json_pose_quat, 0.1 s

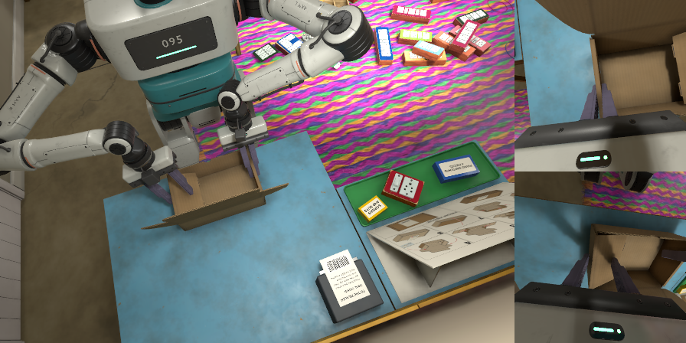R 375 -126 69, 21 20 -96, 0 98 20, 55. L 363 97 37, 38 0 -93, 0 -100 0, 9. Base. Camera 811 48 917, -45 6 -89, 30 95 -9
{"right": {"position": [0.375, -0.126, 0.069], "rotation": [0.103, 0.011, 0.990, 0.100], "gripper": 0.055}, "left": {"position": [0.363, 0.097, 0.037], "rotation": [0.001, -0.982, 0.000, -0.191], "gripper": 0.009}, "base": [0.000, 0.000, 0.000]}

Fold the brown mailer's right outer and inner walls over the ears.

{"right": {"position": [0.365, -0.130, 0.053], "rotation": [0.136, 0.002, 0.990, 0.044], "gripper": 0.054}, "left": {"position": [0.363, 0.097, 0.036], "rotation": [0.001, -0.982, -0.001, -0.191], "gripper": 0.007}}
